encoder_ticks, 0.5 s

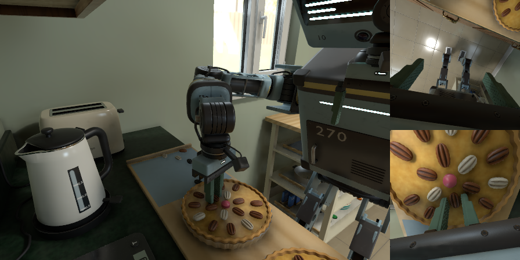R joints 125 28 -101 87 99 -85 -41, 553 -143 51, 0 -1 -100, 99 14 -1, 24. L joints 145 28 -81 115 -56 99 -88, 339 82 251, 0 0 -100, 0 -100 0, 110. Torso joints 421. Base. Camera 875 185 413, -58 -73 -37, -78 63 -1
3469,2366,897,3034,3172,1083,1586,24,3696,2371,1131,3361,1410,3171,1046,110,421,0,0,2048

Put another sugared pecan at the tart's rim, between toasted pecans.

3484,2383,907,3045,3181,1065,1582,25,3696,2371,1131,3361,1410,3171,1047,110,421,0,0,2048
